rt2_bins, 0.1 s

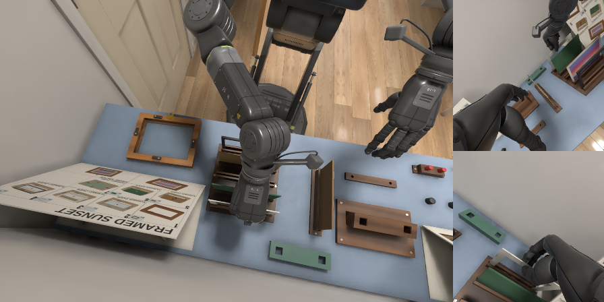R 661 40 894, 0 0 -100, 98 18 0, 0, tips 15 39 124, 24 51 125, 6 52 125, -10 40 61, -21 40 55. L 399 247 992, 0 0 -100, -100 0 0, 96, tips 15 12 123, 21 -106 124, 4 -106 125, -13 -107 122, -28 -104 102. Base. Camera 735 -5 1446, -33 -12 -94, -35 94 1

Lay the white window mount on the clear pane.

0 128 128 133 128 128 128 255 128 128 128 128 128 128 128 128 128 128 128 128 128 128 128 128 128 128 128 128 128 0 128 128 128 128 128 128 128 128 128 128 128 128 128 128 128 128 128 128
